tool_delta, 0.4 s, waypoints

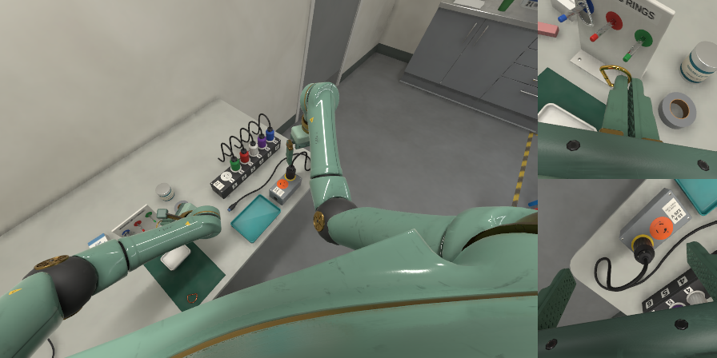R 122 533 447, 0 100 0, -95 0 -32, 110. L -333 657 270, -80 56 23, 29 1 96, 2. Base. Camera 773, 0 83 56, 100 0 0

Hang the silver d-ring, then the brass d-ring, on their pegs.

R500500500 L501502504499500500498 B500500500
